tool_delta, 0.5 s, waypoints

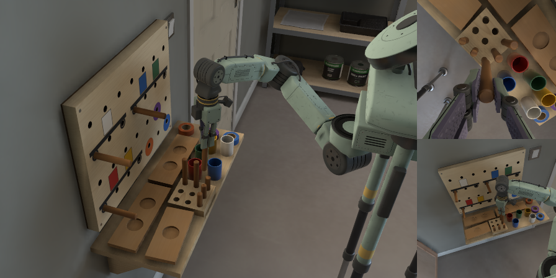R 5 856 1133, -3 100 1, -48 -2 88, 17. Base. Camera 1100, 1 60 80, 100 -2 0

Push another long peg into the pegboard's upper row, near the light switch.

R439565450440537461483 B499500500
